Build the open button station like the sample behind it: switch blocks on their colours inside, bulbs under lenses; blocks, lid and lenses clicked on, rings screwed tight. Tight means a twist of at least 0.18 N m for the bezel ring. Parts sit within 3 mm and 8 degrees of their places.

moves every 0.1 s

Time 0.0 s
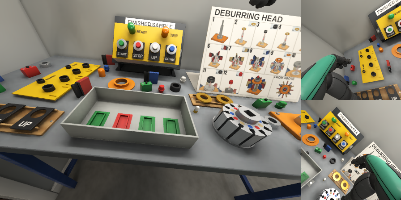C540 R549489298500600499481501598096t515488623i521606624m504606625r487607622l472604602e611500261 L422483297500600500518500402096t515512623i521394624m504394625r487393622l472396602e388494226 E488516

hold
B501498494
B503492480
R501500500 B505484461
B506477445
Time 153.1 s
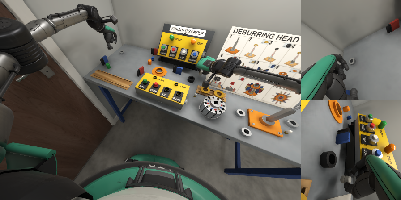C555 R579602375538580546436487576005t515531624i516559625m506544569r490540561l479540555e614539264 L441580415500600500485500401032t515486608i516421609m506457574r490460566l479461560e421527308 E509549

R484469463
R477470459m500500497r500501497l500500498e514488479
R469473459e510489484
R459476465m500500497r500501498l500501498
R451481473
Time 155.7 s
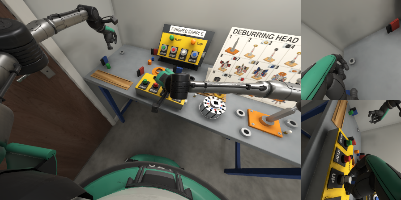C555 R520593337540583539435495576006t515531624i516559625m507545562r490543556l478542551e599541279 L441580415500600500485500401032t515486608i516421609m506457574r490460566l479461560e421527308 E509549

R501507499
R500504499
hold
hold
R500500500
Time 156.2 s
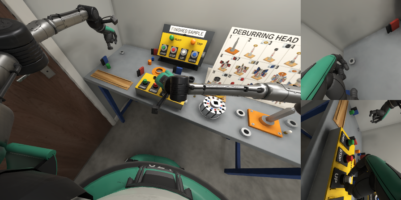C555 R520595337540583540435495576006t515531624i516559625m507545562r490543556l478542551e599542279 L441580415500600500485500401032t515486608i516421609m506457574r490460566l479461560e421527308 E509549

hold
Rt502509498i502491497
Rt501500500i500499500
Rt500499500i500501500
Rt500498500i500502500
Rt500498500i500502500
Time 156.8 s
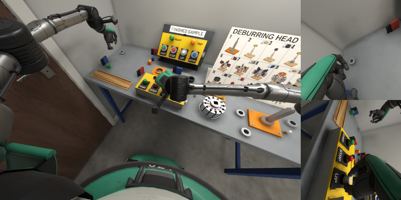C555 R520595337540583540435495576010t515528624i516561626m507545562r490543556l478542551e599543279 L441580415500600500485500401032t515486608i516421609m506457574r490460566l479461560e421527308 E509549

Rt500498500i499502500
Rt500493500i499509500m500499504r500498504l500499503
Rt500494500
Rt500497500m500499508r500498507l501498506
Rm500500504r500500504l500499504
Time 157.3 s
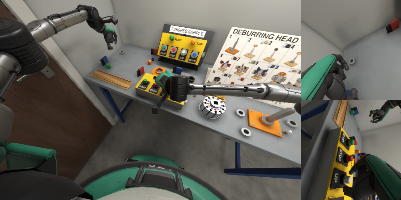C555 R520595337540583540435495576019t515523624i515570626m507544568r490541561l478540555e599543279 L441580415500600500485500401032t515486608i516421609m506457574r490460566l479461560e421527308 E509549

Rr500500504l500500503
Rm500500502r500500502l500500502
R500494500r500500502
R500484499r500500502
R500473499m500500502l501500501
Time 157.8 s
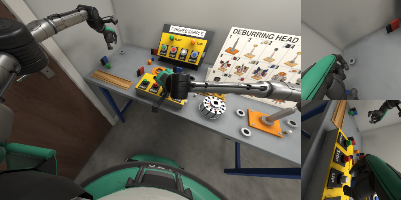C555 R520591337540583540435495576019t515523624i515571626m507544571r490541565l478540558e599542279 L441580415500600500485500401032t515486608i516421609m506457574r490460566l479461560e421527308 E509549

R500466499r500499501
R500465500m499500502r500499501l501500501
R500471500m499500502e501484502
R500481500
R500490500
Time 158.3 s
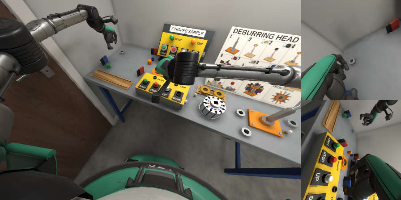C555 R520578337540583540435495576019t515523624i515571626m506544574r490540566l479540559e600534280 L441580415500600500485500401032t515486608i516421609m506457574r490460566l479461560e421527308 E509549

Rm500500501
hold
hold
B502503496
B508513483
B516526464
